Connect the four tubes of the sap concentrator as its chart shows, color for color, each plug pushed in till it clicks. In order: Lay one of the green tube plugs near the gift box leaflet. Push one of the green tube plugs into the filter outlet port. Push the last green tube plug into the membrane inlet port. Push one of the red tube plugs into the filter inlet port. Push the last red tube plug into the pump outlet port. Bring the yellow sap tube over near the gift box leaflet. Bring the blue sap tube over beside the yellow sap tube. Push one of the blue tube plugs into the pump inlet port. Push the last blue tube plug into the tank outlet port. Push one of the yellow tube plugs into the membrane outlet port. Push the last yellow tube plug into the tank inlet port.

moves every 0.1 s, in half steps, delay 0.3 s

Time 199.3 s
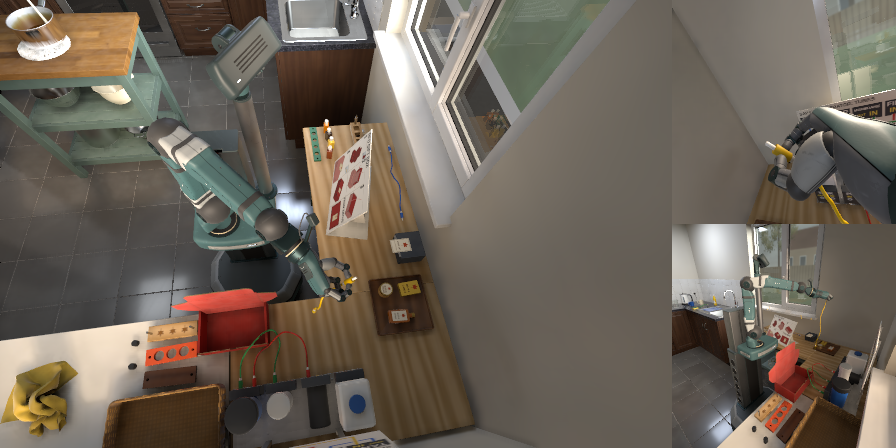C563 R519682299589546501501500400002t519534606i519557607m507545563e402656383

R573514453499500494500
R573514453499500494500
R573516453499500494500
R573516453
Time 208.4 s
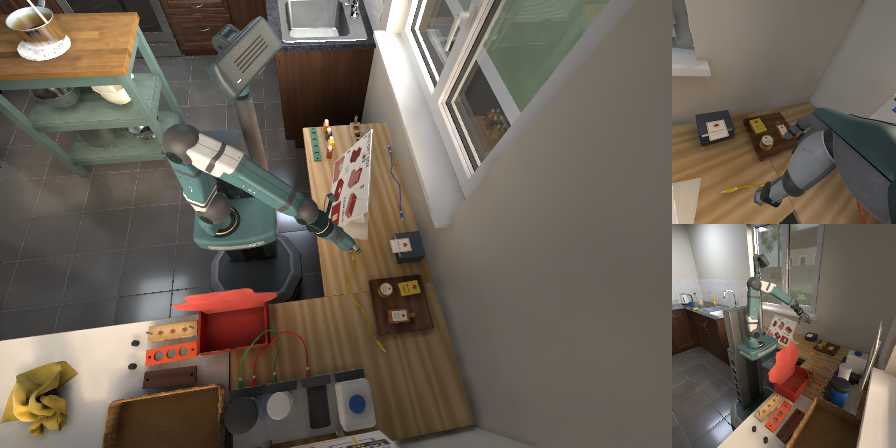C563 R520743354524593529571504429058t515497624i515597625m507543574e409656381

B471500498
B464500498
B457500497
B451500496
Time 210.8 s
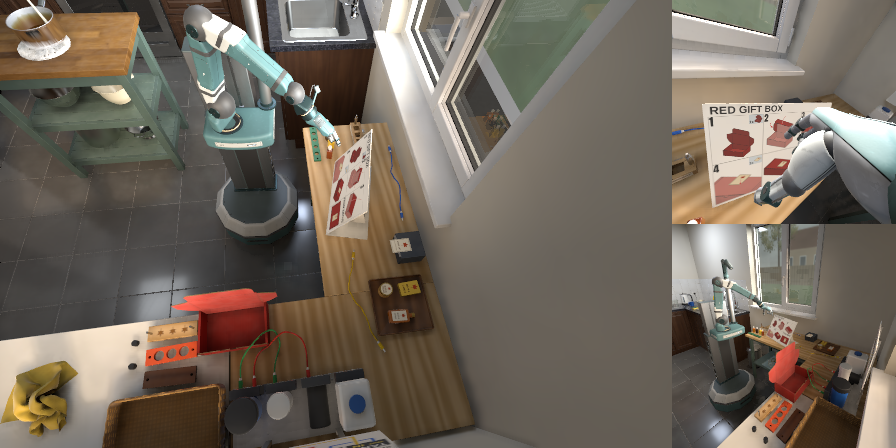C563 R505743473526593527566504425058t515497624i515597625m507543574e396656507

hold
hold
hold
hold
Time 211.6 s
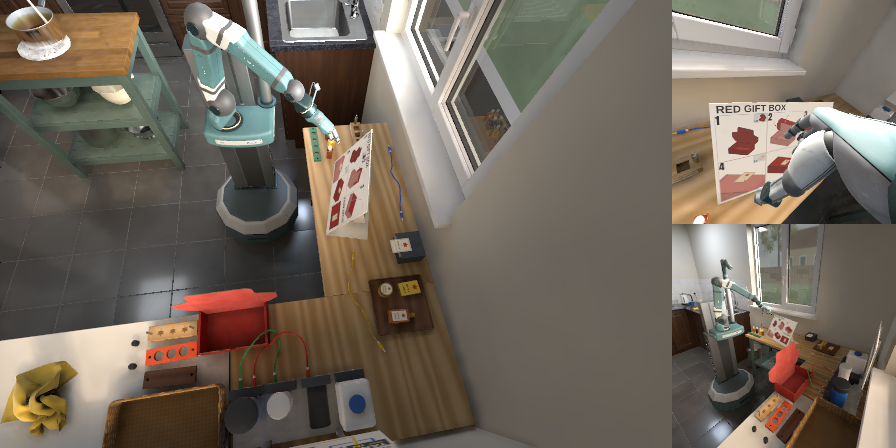C563 R505743475526593527566504425058t515497624i515597625m507543574e395656509

R521522584490468503500t500507501i500492501m500500499
R523526597488462502500t500501500i500498500m499500500
R527528604488460502500
R532530605489460501500
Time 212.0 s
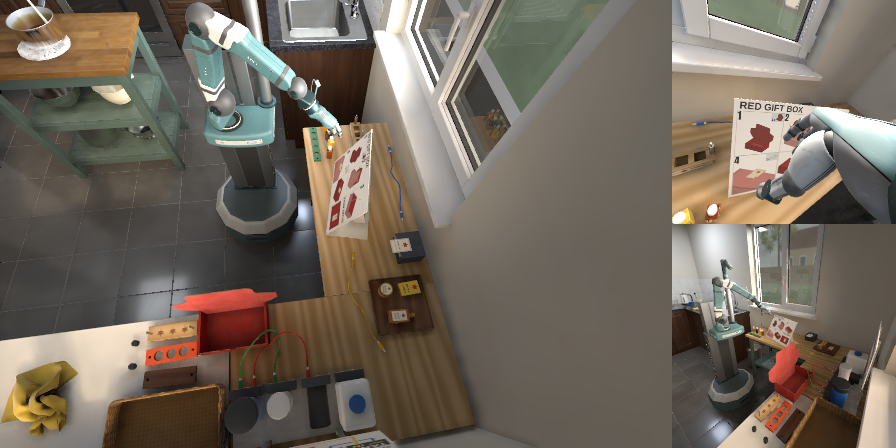C563 R508747488519595526579501438049t516503625i515591626m507543574e397656509

R537534603488460502500
R546538598488462502500i500501500m501500500
R556542590489464501500
R569548577488468499500
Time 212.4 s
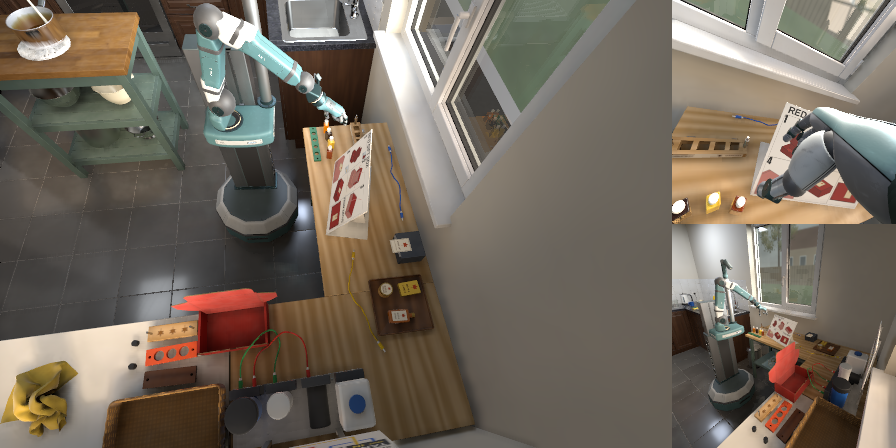C563 R514753508510597521593498464048t516503624i515590625m506543574e405658510

R578552565488472499500
R583552548489478501500
R589552534489482501500
R593554520491484500500
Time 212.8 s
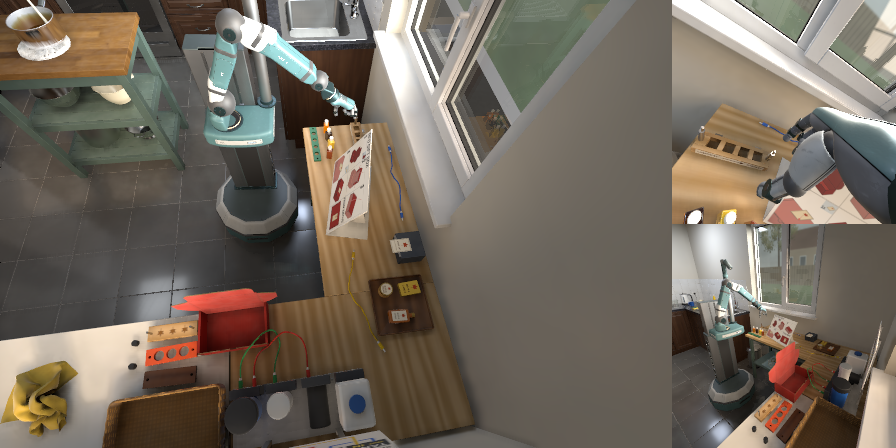C563 R528763524505599513599497488048t516503624i515590625m507543574e423663513

R594554510491488500500
R596554505491490500500
R595554503493490499500
R589562497493492499500
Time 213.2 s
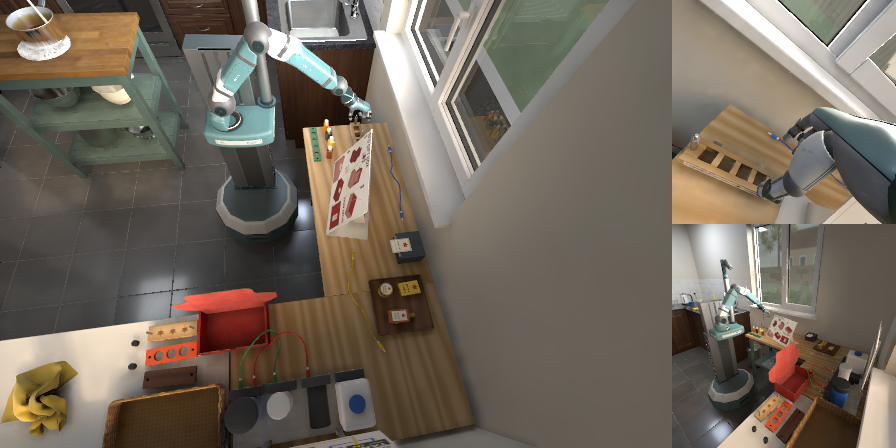C563 R547775529501600506600499500048t516503624i515590625m507543574e443676516

R583568489495494498500
R575574480497500499500
R565578474
R553576471499504498500
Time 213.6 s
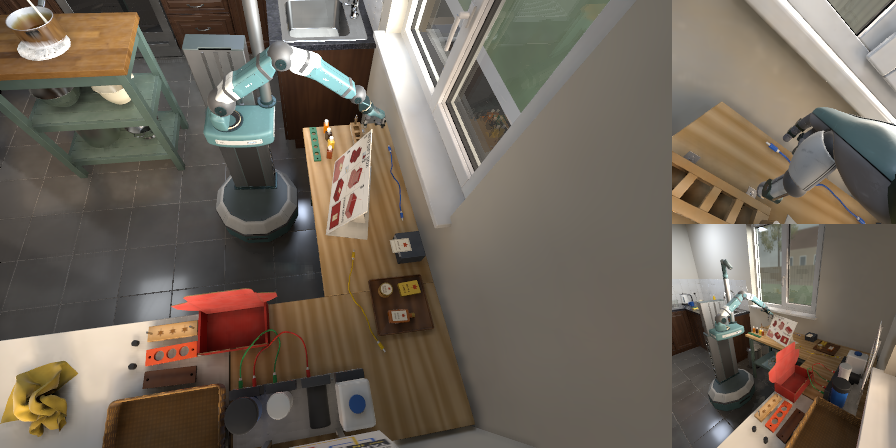C563 R566788529500600501600500506048t516503624i515590625m507543574e460694517

R542566473
R531550477499504498500
R523534483
R513516491
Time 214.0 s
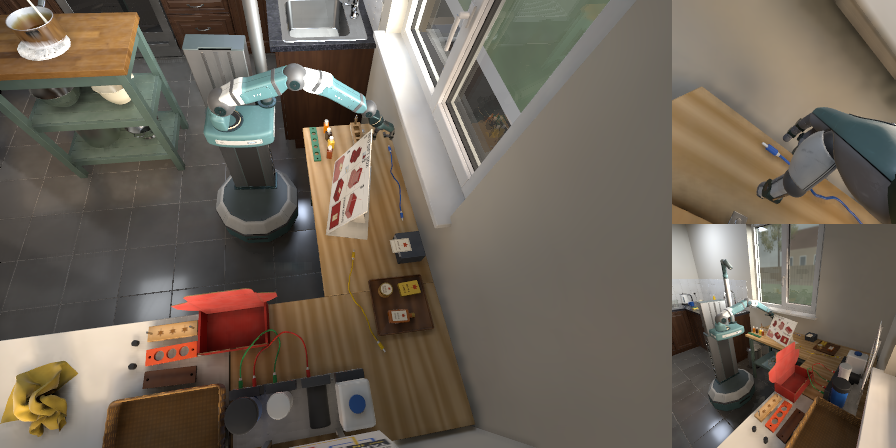C563 R578804524500600500600500505048t516503624i515590625m507543574e469714515

R503506496
hold
hold
hold
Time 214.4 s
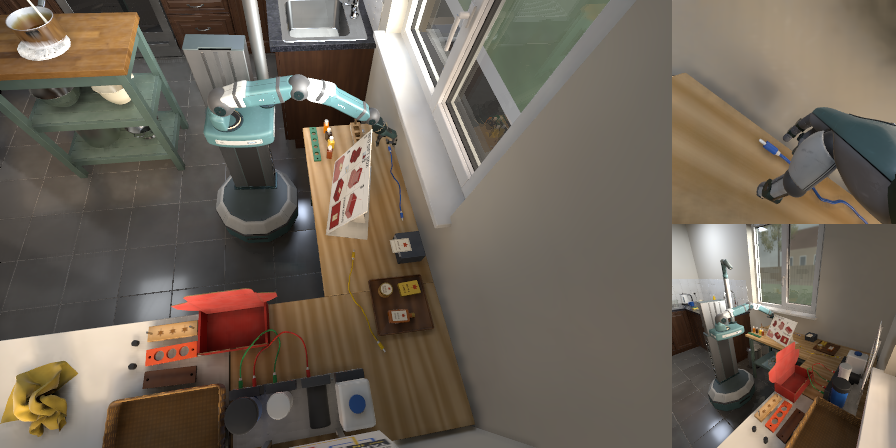C563 R581809521500600500600500503048t516503624i515590625m507543574e471720514

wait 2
R506508503
R512518505
R509526504500500500500
R505528502
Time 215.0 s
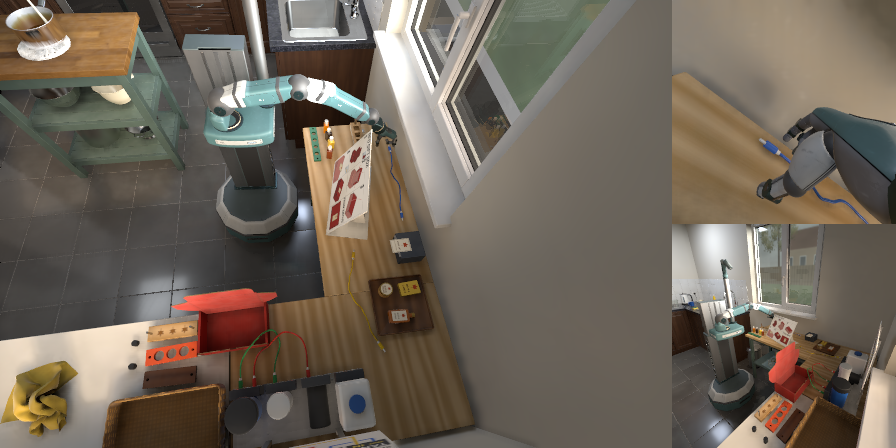C563 R581809521500600500600500503048t516503624i515590625m507543574e472721514

R503524501
R500520500
R496514500
R491506500
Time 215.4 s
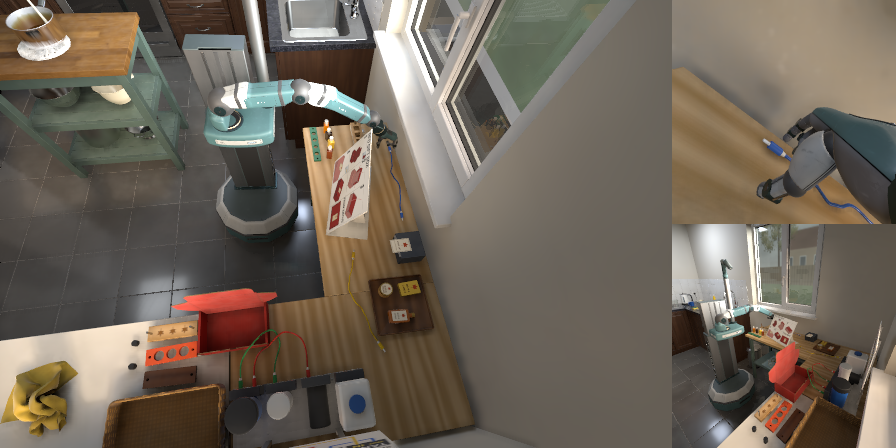C563 R583814522500600500600500503048t516503624i515590625m507543574e473728514

R486500499
R480500497
R475498495
R473500496
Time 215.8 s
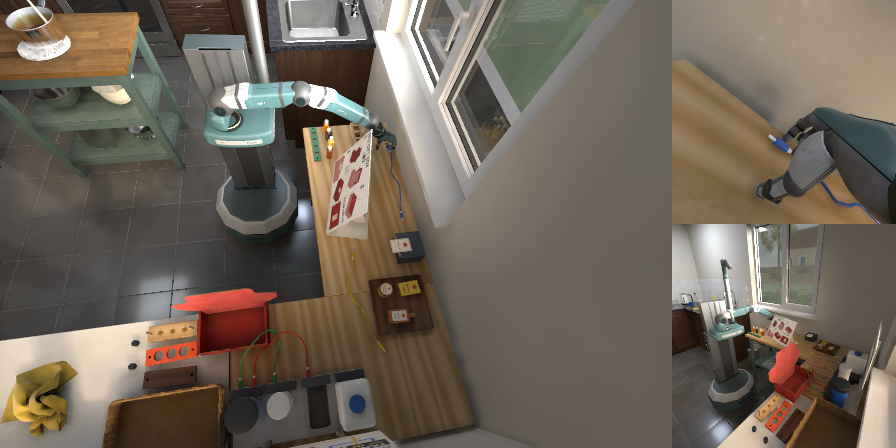C563 R582817522500600500600500503048t516503624i515590625m507543574e473726514

R476498497
R478498498t500501499i500497496
R487500498t501508493i501488482
Rt500512484i500488483
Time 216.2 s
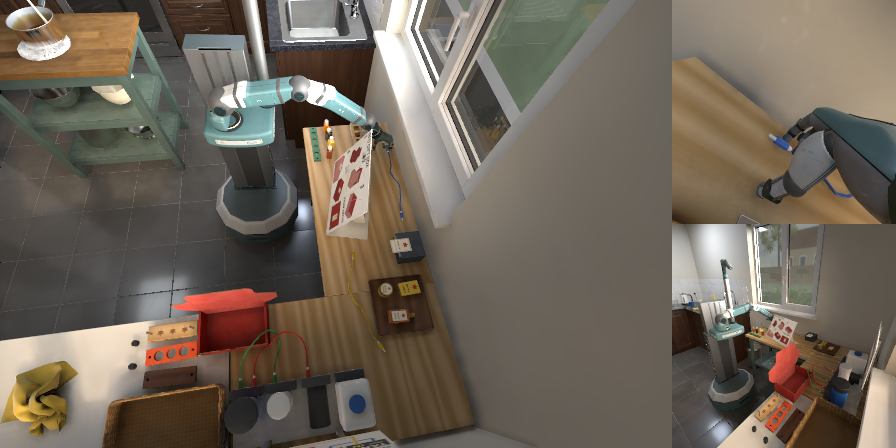C563 R577817521500600500600500503048t516503624i515590625m507543574e471719514

R504500500t500510484i501491488
R507500501t500508489i501491497
R509500500t501510496i501495500
R509500500t501506498i501495500
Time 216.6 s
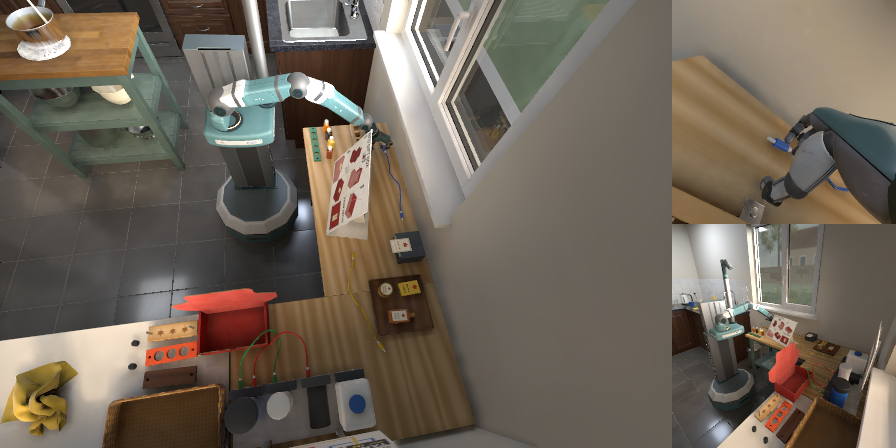C563 R575817521500600500600500503031t516514614i516577609m507543574e471718514

R512498501t500503499i500497500
R512500501
R512500501
R509498500t500499500i500499500
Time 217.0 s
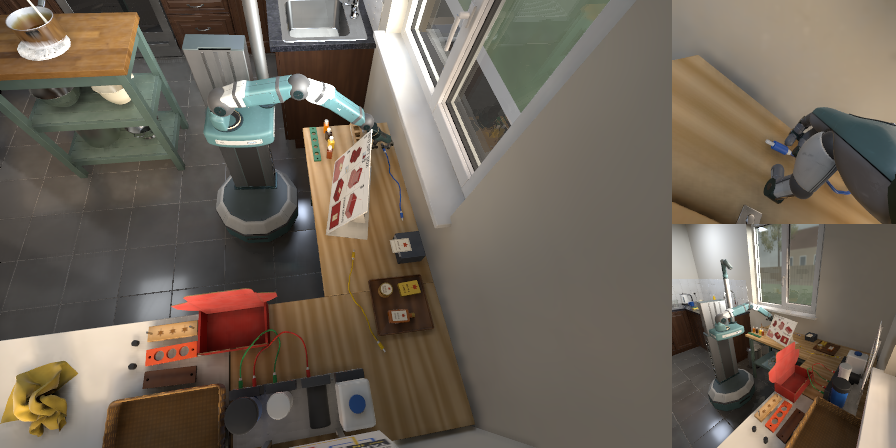C563 R577817521500600500600500503019t517523607i517570608m507543574e472721514

R509498500t501503499i501495498m500500499
R510500501t500501500i500498499m499500500
R509502500t500505499i501495498m500500498
R509498500t500501501i499503501m500500501
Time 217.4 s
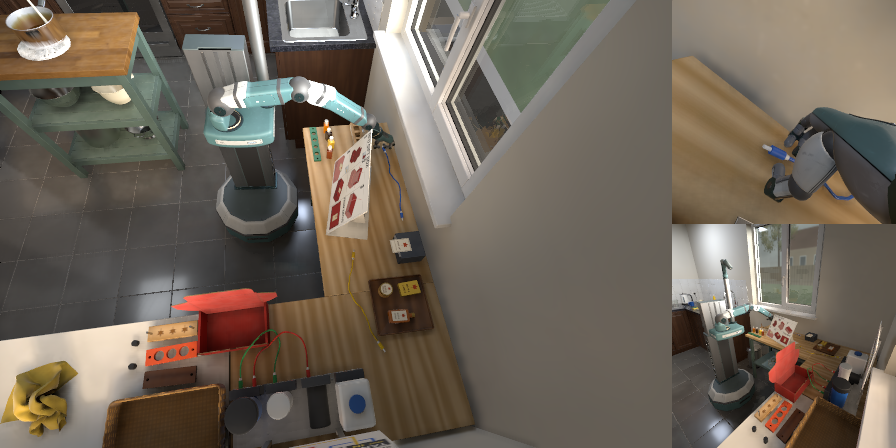C563 R579817521500600500600500503018t517523606i517568608m507543574e472723514

Rm500500501
R503500501
hold
hold
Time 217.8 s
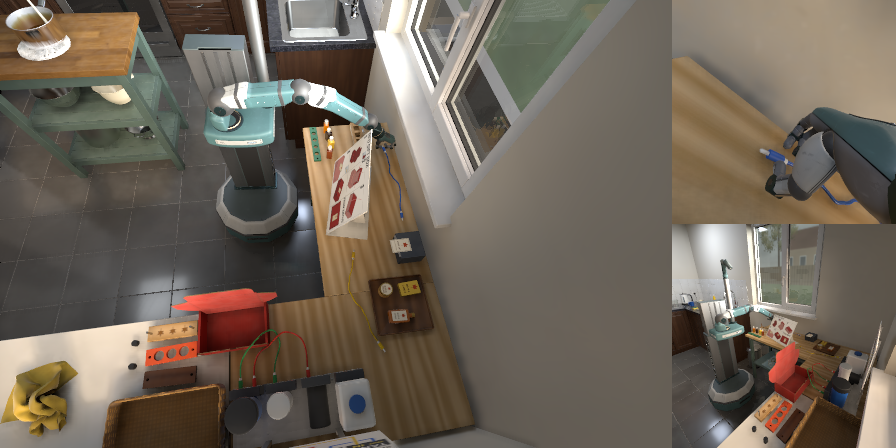C563 R581817521500600500600500503013t517526606i517566607m506543574e473726514

hold
hold
hold
R500508500495494498500
R500518500490486499500
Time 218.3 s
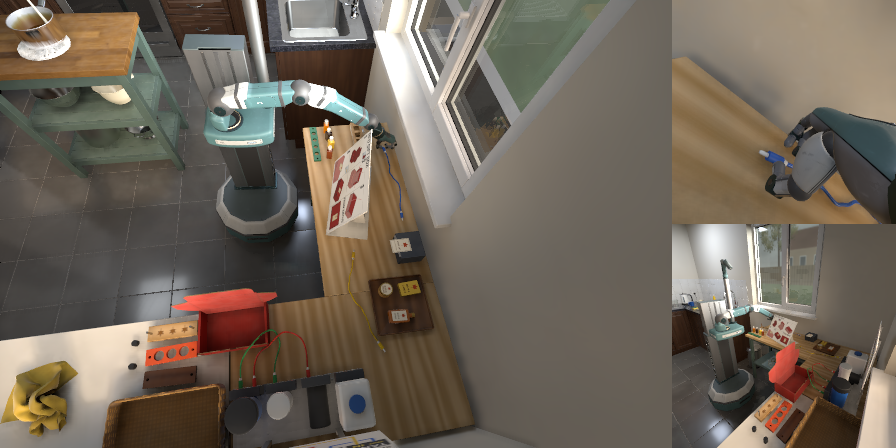C563 R581817521500600500600500503015t517526607i517568608m506543574e473726514

R500522500488484499500
R500518500490486499500t501505500i501495500
R500512500493492499500
R500504500i500495500
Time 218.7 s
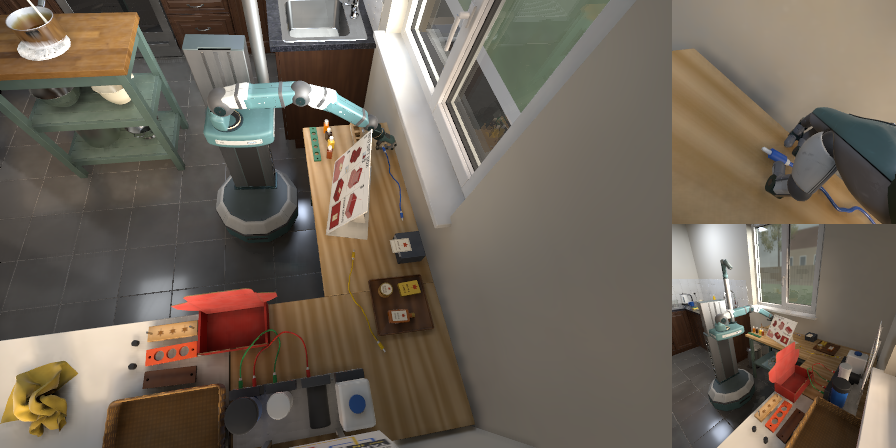C563 R582820521501600494599500511015t517526607i517568608m506543574e473729514

R500502500500500500500i500495500
R500502500t500501500i501495500
Rt500502500i501495500
R497502499t500503500i501495500
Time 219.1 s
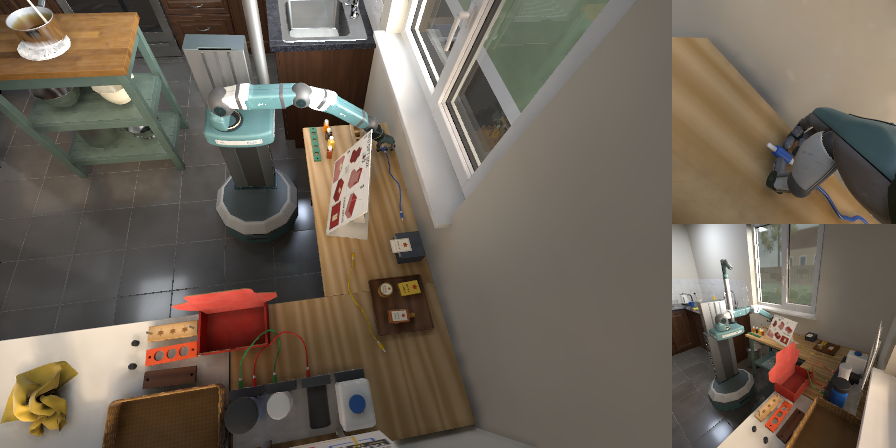C563 R582821521502600492599500515007t518531607i518563608m506543574e473730514

Rt500504499i500495500
Rt500502498i500497498m500500499
R500504500t501506496i501494496m500500497
Rt501510494i502491494
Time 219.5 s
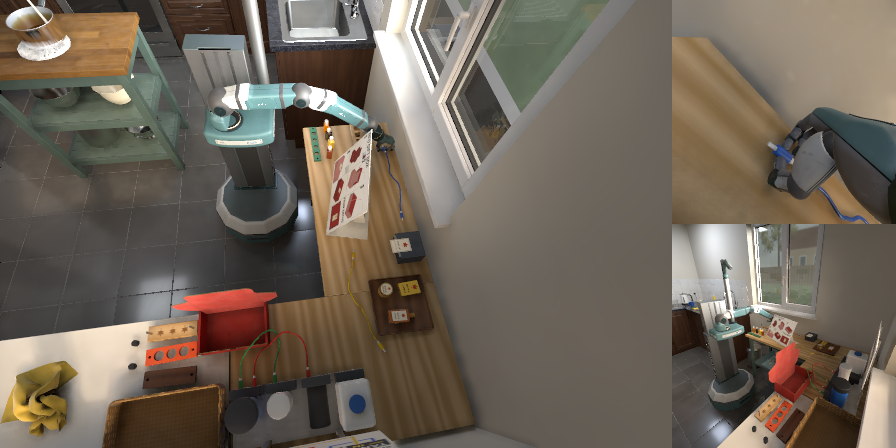C563 R582822521502600492599499515003t518533607i519558608m506543574e473730514

Rt501509495m500500497
Rt501510496i502490496m500500497
R496488500i502490495m500500497
R492470502m500500497
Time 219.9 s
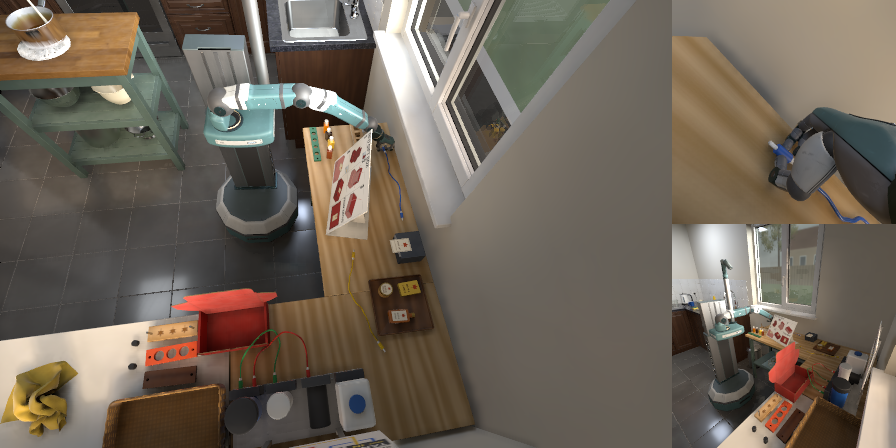C563 R582822521502600492599499515001t518534605i519557607m506543571e473731514

R489450506502502499500
R484436509504506500500i501490494m500500497
R478426510512514498500
R473422510520524496500t501510495m500500497
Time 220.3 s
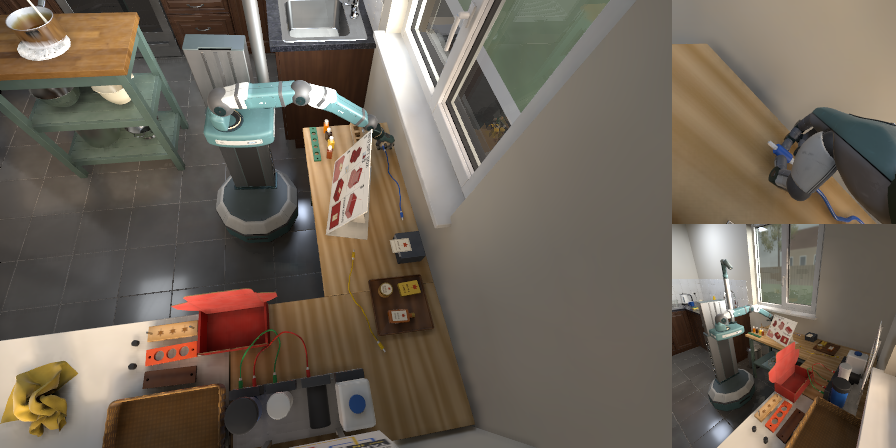C563 R580816521502600492599499514001t518534606i519557607m506544568e472724515

R469420510526532497500
R467420511530536497500
R468420513531536495500m500501499
R468418513531534495500
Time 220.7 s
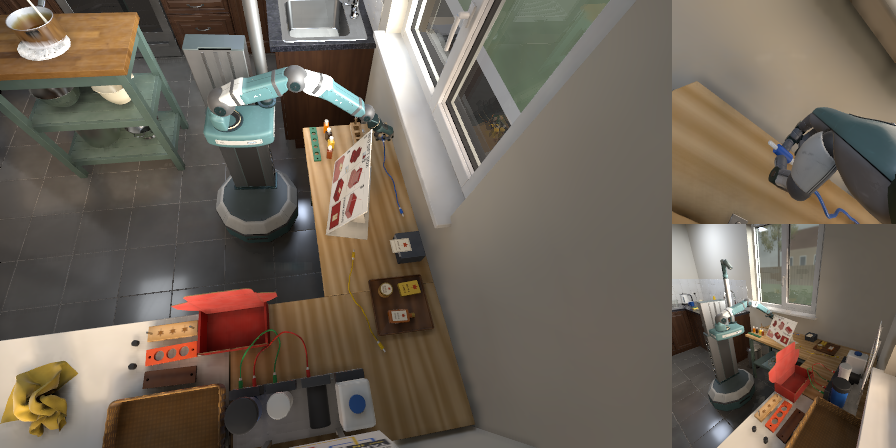C563 R575800524504600505600496498001t518534606i518557607m506544564e466706515

R472418511529532495500
R476418511528530494500
R482418510527528492500
R485416510527526492500
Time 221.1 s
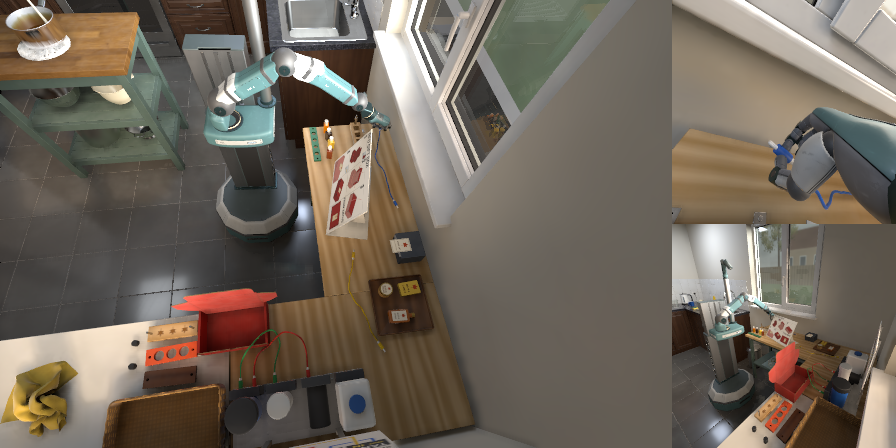C563 R568782527513596526596495471002t518534606i518557607m506544563e457690515

R491416509527524490500
R496416509524520489500
R498416508523518488500
R501416506522516486500
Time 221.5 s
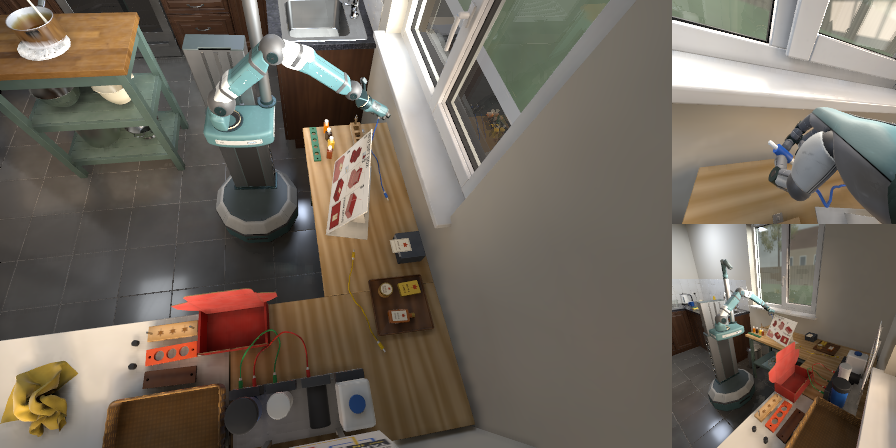C563 R566764530526587542587497452002t518534606i518557607m506544563e448679515

R501416506520514487500
R502416508518512488500
R500416509517510489500
R498416508517508489500
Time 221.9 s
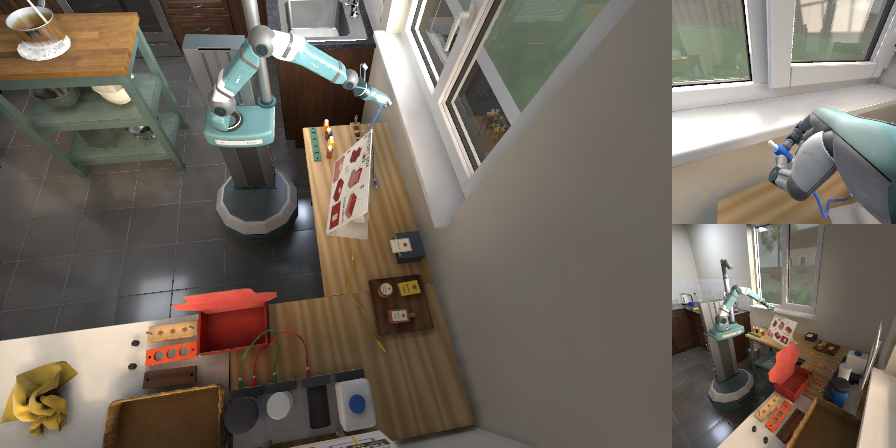C563 R566745532540576551580498441002t518534606i519557607m506544563e440673515

R497414506514508488500
R497414506512506489500
R495416507511504492500
R493416508511504492500
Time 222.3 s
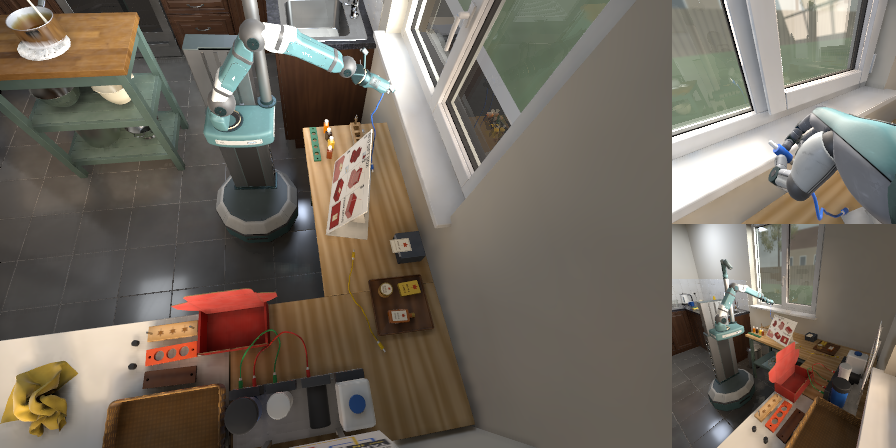C563 R567726534550566557576499435002t518534606i519557607m506544563e433668515

R492414507511504492500
R492414507509502491500
R493418508507502492500
R493420508508502493500
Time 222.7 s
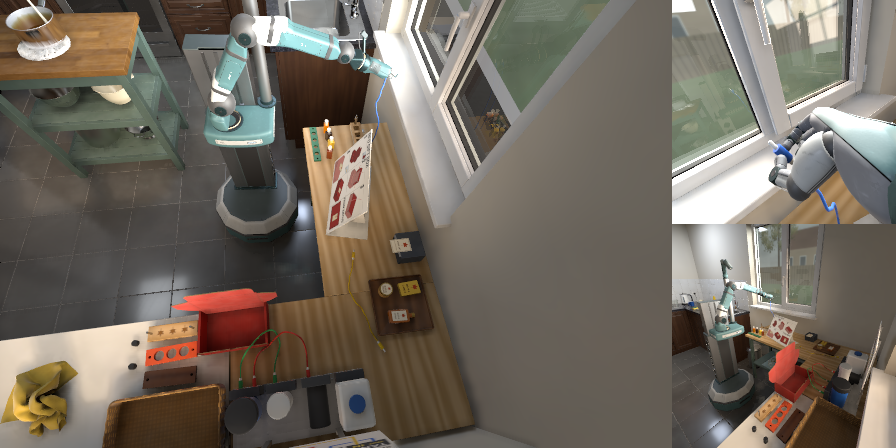C563 R566707535556557560574500432002t518534606i519557607m506544563e427665514

R492428507508502493500
R494438506508502493500
R496452505506500494500
R497464504503500496500
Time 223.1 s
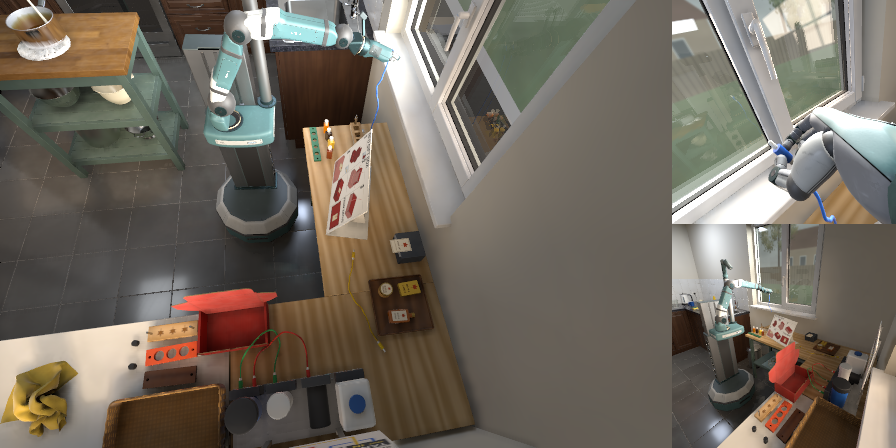C563 R564690537560550563573500431002t518534606i519557607m506544563e423663514

R497478504502500499500
R498490501502500499500
hold
hold
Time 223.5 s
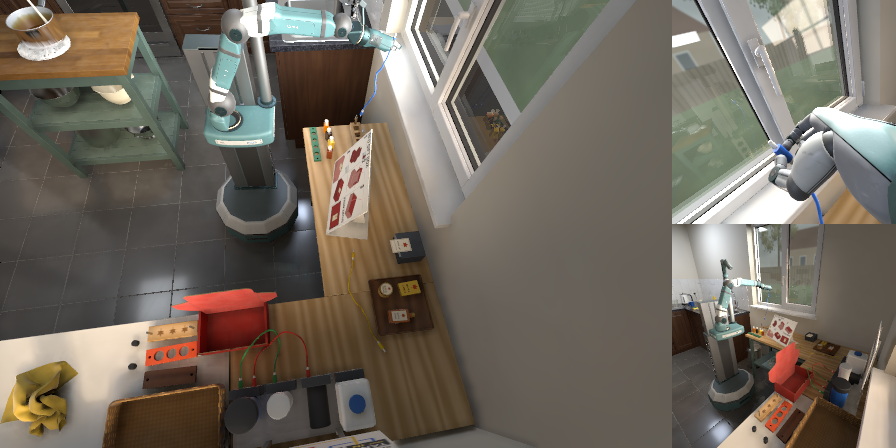C563 R564682538561547564572500431002t518534606i519557607m506544563e422663514

hold
hold
hold
hold
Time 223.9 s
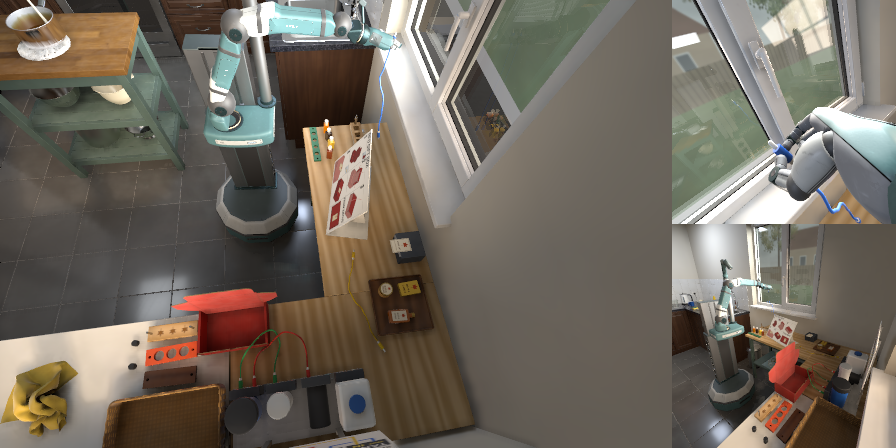C563 R564682538561547564572500431002t518534606i519557607m506544563e421663514

hold
hold
hold
hold
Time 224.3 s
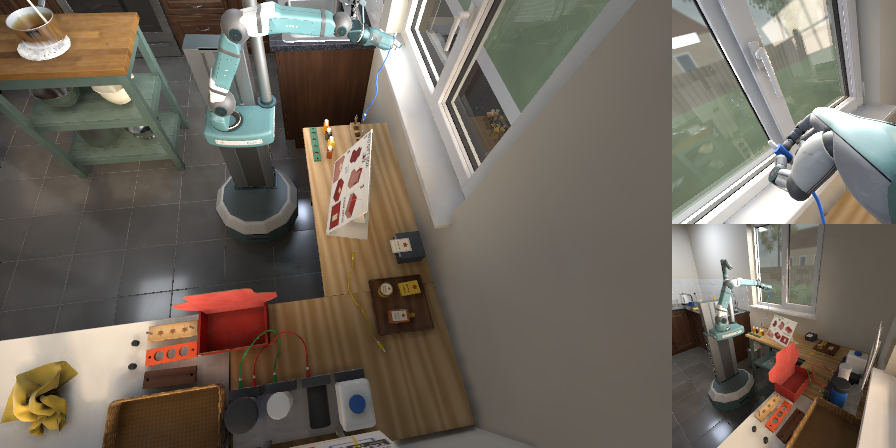C563 R564682538561547564572500431002t518534606i519557607m506544563e421663514

hold
Rt499510496i502489494m500501499
hold
hold
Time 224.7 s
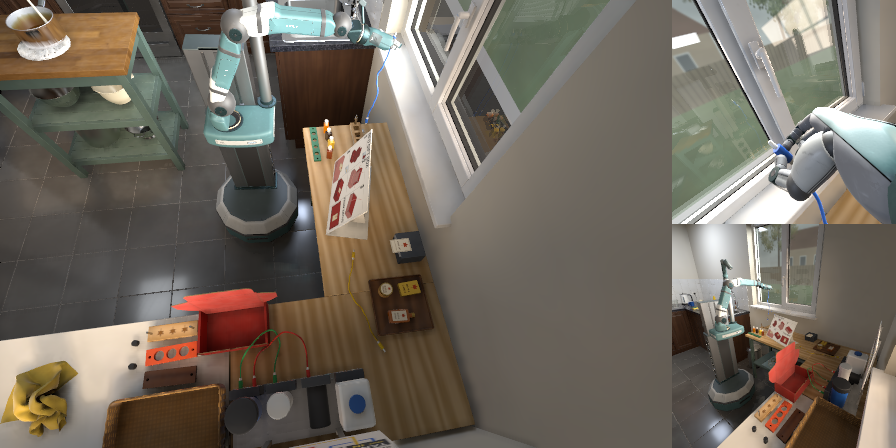C563 R564682538561547564572500431002t518534606i519557607m506544563e421663514

hold
hold
hold
hold
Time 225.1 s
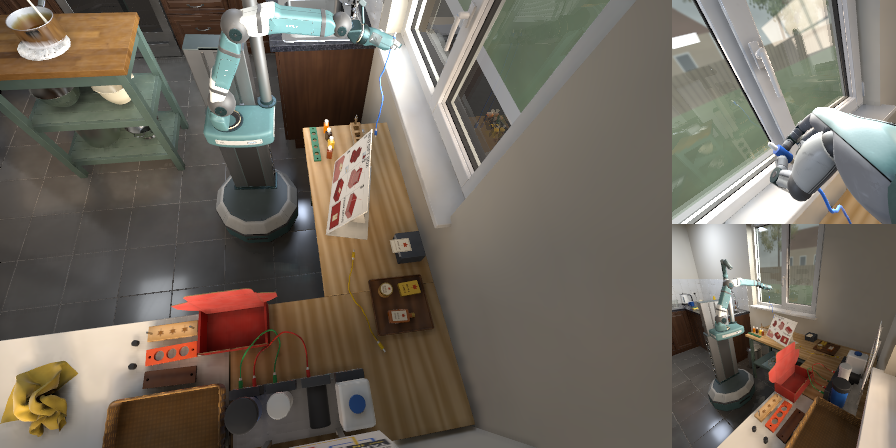C563 R564682538561547564572500431002t517534606i518557608m506545562e421663514

hold
hold
hold
hold
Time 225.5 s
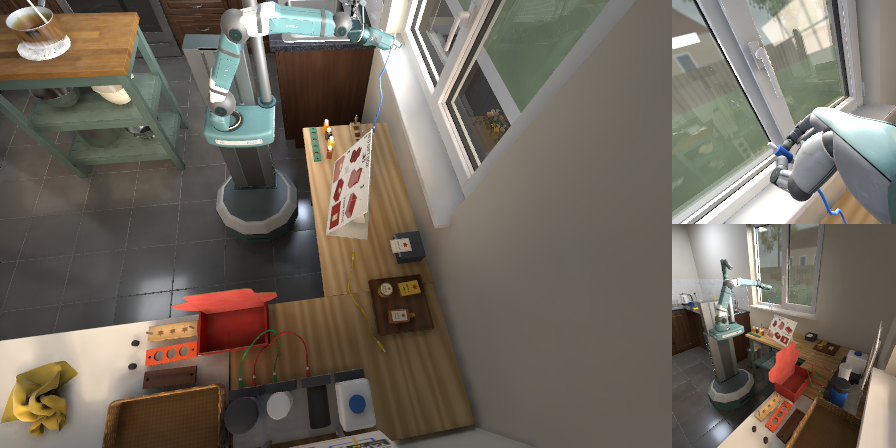C563 R564682538561547564572500431002t517534606i518557608m506545562e421663514

hold
hold
Rt502510495i502489493
hold
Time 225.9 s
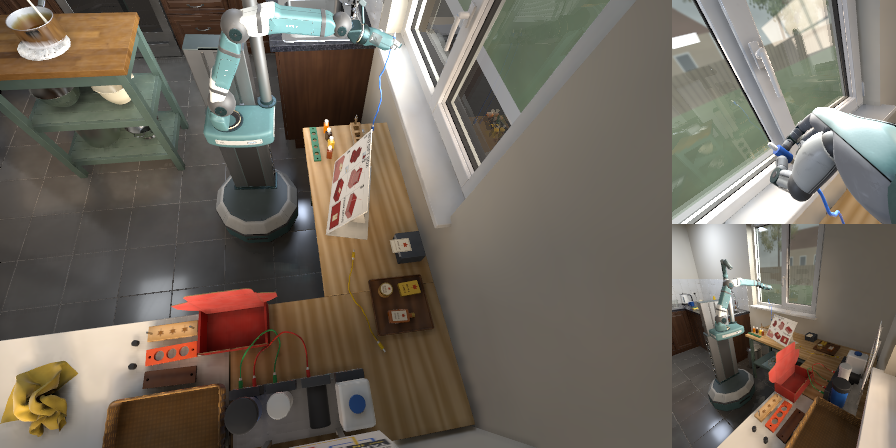C563 R564682538561547564572500431002t517534606i518557608m506545562e421663514

hold
hold
hold
hold
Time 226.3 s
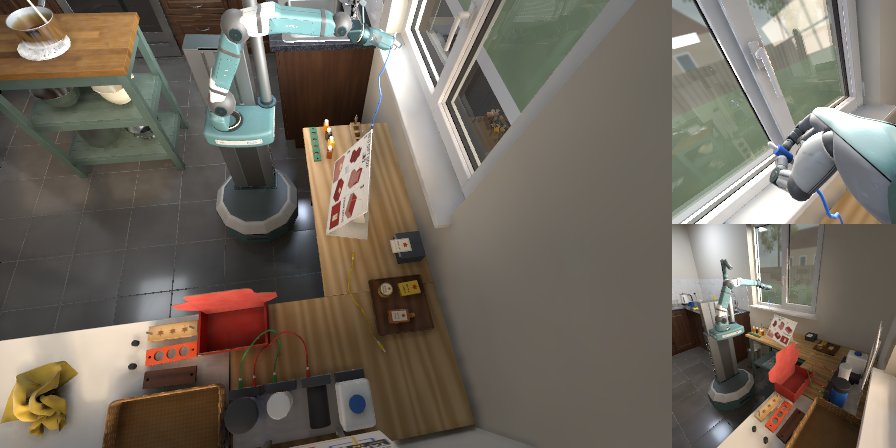C563 R564682538561547564572500431002t517534606i518557608m506545562e421663514

hold
hold
R496498500
R480498502498498501500
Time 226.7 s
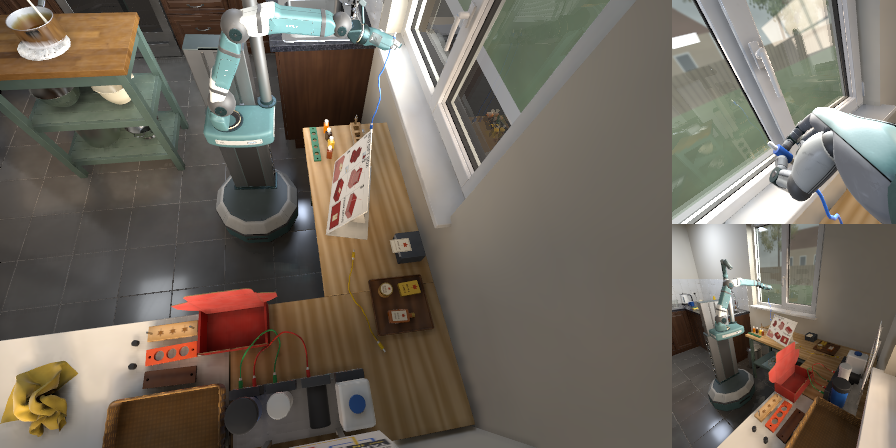C563 R564682538561547564572500431002t517534606i518557607m506545562e421663514

R460496501496498502500
R442494502497498504500
R430494501496498505500
R420494503494496506500
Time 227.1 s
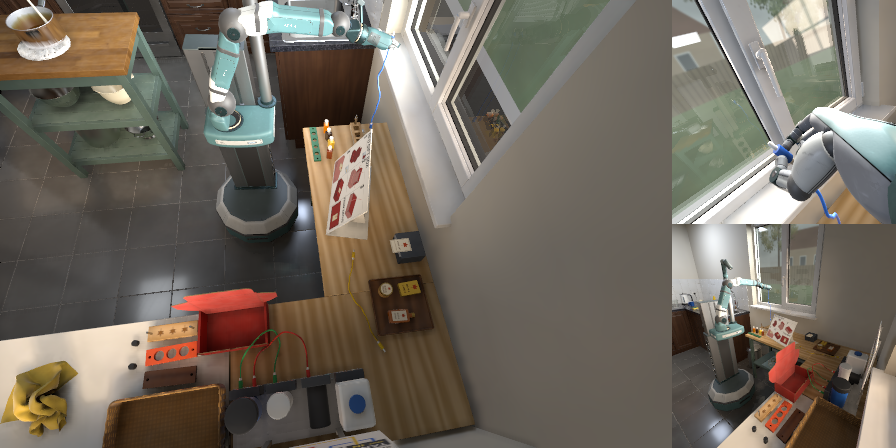C563 R559681538561548564573499431002t517534606i519557607m506545562e417661514

R411492503494496506500
R407492500494496506500
R406492494493496508500
R410492480495500507500
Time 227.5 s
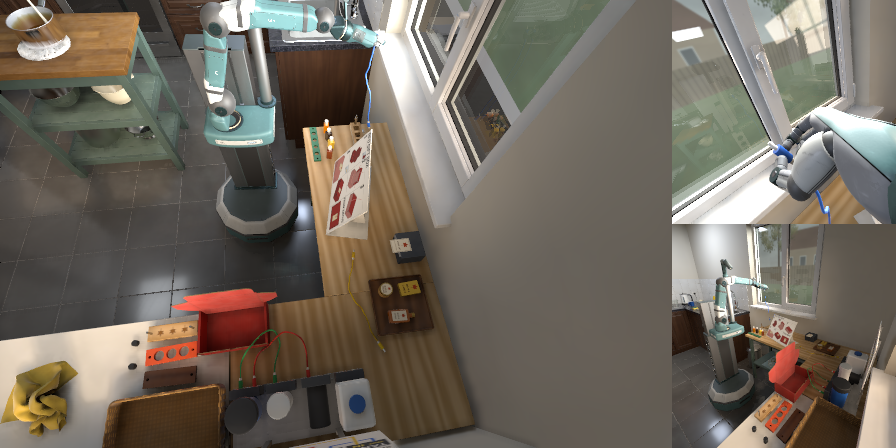C563 R542680538558551563574499433002t517534606i519557607m506545562e402657513

R417492463495504507500
R431494444495508507500
R446496429498514508500
R463498415499518512500
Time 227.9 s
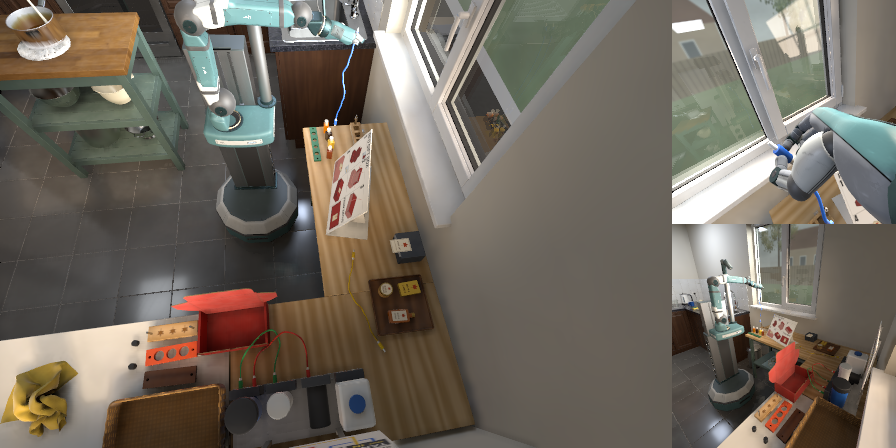C563 R523679533556556561574500433002t517534606i519557607m506545562e383656511

R477498408499522514500
R488498402499522512500
R492500402502524508500
R490498401502524504500
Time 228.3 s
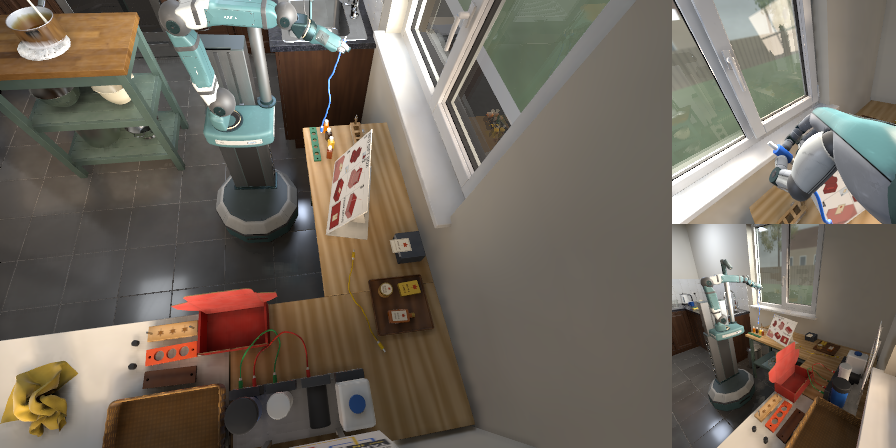C563 R514678516558561554565504424002t517534606i519557607m506545562e375657512

R489498399500524500500
R486500398500524500500
R484502399500524500500
R480502400499524498500
